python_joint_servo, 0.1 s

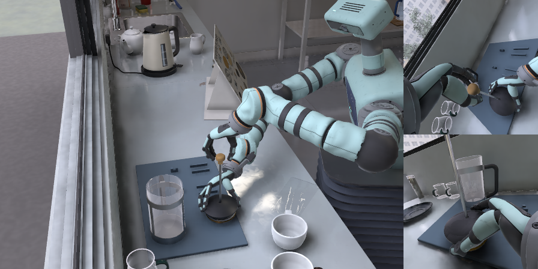R joints 95 -6 -80 45 47 -16 109, 536 346 40, -19 81 -55, 96 27 8, 81, tips 14 -13 101, 18 88 105, 4 90 104. L joints 107 101 -78 112 112 -74 53, 534 343 214, -2 0 -100, -99 13 2, 31, tips 12 -17 104, 20 -60 105, 5 -61 105. Torso joints 150. Base. Camera 460 1330 889, 11 -85 -52, -99 -11 -2
right.servo_j([1.661, -0.106, -1.401, 0.793, 0.819, -0.281, 1.898])
right.gripper.move(0.081)
right.move_thumb(0.014, -0.013, 0.101)
right.move_index(0.018, 0.088, 0.105)
right.move_middle(0.004, 0.090, 0.104)
left.servo_j([1.870, 1.757, -1.369, 1.953, 1.957, -1.287, 0.922])
left.gripper.move(0.031)
left.move_thumb(0.012, -0.017, 0.104)
left.move_index(0.020, -0.060, 0.105)
left.move_middle(0.005, -0.061, 0.105)
torso.move(0.150)
base.move(0.000, 0.000, 0.000)

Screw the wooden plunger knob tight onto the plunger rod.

right.servo_j([1.663, -0.105, -1.402, 0.796, 0.821, -0.285, 1.898])
right.gripper.move(0.075)
right.move_thumb(0.013, -0.011, 0.101)
right.move_index(0.016, 0.084, 0.106)
right.move_middle(0.004, 0.086, 0.105)
left.servo_j([2.007, 1.677, -1.477, 2.021, 1.827, -1.601, 1.657])
left.gripper.move(0.028)
left.move_thumb(0.012, -0.020, 0.104)
left.move_index(0.020, -0.058, 0.105)
left.move_middle(0.005, -0.059, 0.105)
base.move(0.000, 0.000, 0.001)
